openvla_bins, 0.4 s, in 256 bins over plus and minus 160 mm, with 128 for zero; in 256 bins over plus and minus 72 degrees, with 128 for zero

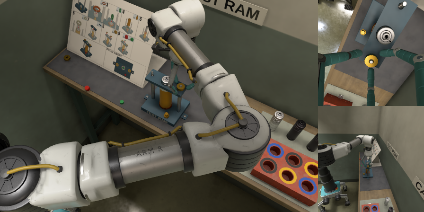R 72 -66 977, 0 57 82, 58 -67 46, 41, tips 0 -27 199, 23 14 199, -23 13 199. Base. Camera 938, 0 -57 -82

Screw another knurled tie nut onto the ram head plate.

117 106 108 128 126 123 60 128 128 128 128 128 128 128 128 128 128 128 128
